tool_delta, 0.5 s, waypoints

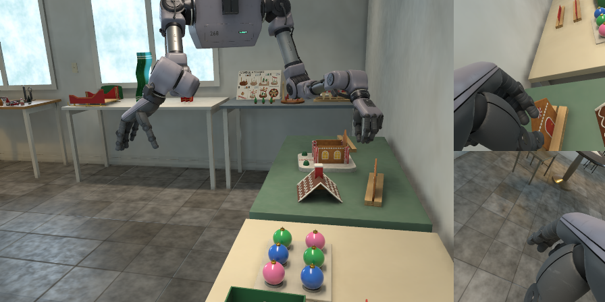R -268 259 1046, 3 99 -17, -94 9 34, 96, tips 15 -12 123, 26 105 124, 5 106 125, -16 106 122, -40 102 103. L 437 315 1228, -11 98 -13, -26 10 96, 17, tips 15 -31 124, 22 -63 125, 5 -63 125, -11 -40 66, -27 -38 59. Base. Camera 1299, -1 26 96, 100 5 0

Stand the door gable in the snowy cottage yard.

R500500500 L497455508514506435499t500500500i500500500m500500500r500500500l500500500 B500500500
